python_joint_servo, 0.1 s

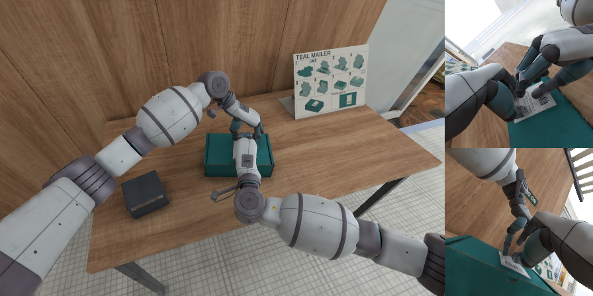R joints 59 38 -77 116 -52 -78 93, 694 -51 923, 85 -5 -52, 52 -4 85, 10, tips 21 36 153, 23 80 155, 9 54 93. L joints 75 20 -53 82 77 -76 -44, 739 -62 899, 0 -1 -100, -1 100 -1, 30, tips 22 -33 153, 30 -82 154, 5 -83 155. Torso joints 487. Base. Head 2 48. Camera 188 3 1451, 67 3 -74, 4 -100 0
right.servo_j([1.026, 0.656, -1.347, 2.031, -0.908, -1.362, 1.624])
right.gripper.move(0.010)
right.move_thumb(0.021, 0.036, 0.153)
right.move_index(0.023, 0.080, 0.155)
right.move_middle(0.009, 0.054, 0.093)
left.servo_j([1.309, 0.347, -0.920, 1.433, 1.350, -1.329, -0.762])
left.gripper.move(0.030)
left.move_thumb(0.022, -0.033, 0.153)
left.move_index(0.030, -0.082, 0.154)
left.move_middle(0.005, -0.083, 0.155)
torso.move(0.487)
base.move(0.000, 0.000, 0.000)
head.move(0.041, 0.831)

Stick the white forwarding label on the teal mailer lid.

right.servo_j([1.018, 0.650, -1.347, 2.007, -0.921, -1.350, 1.642])
right.move_middle(0.009, 0.054, 0.092)
left.servo_j([1.296, 0.351, -0.916, 1.423, 1.355, -1.318, -0.781])
left.gripper.move(0.044)
left.move_thumb(0.021, -0.018, 0.155)
left.move_index(0.030, -0.083, 0.154)
left.move_middle(0.006, -0.082, 0.154)
base.move(0.000, 0.000, -0.001)
